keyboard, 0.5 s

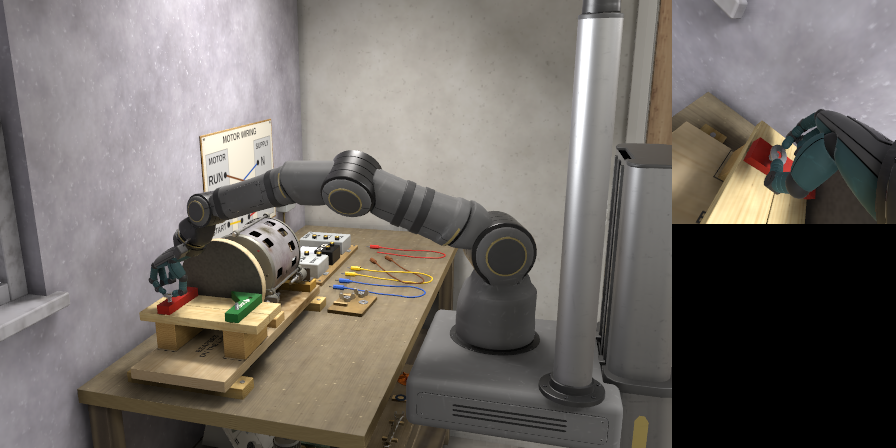R -346 463 1210, 0 100 0, -88 0 47, 10, tips 15 23 91, 15 54 92, 6 37 54. Base. Camera 612, -1 26 97, 100 2 0

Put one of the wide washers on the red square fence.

> d1 f12 x10
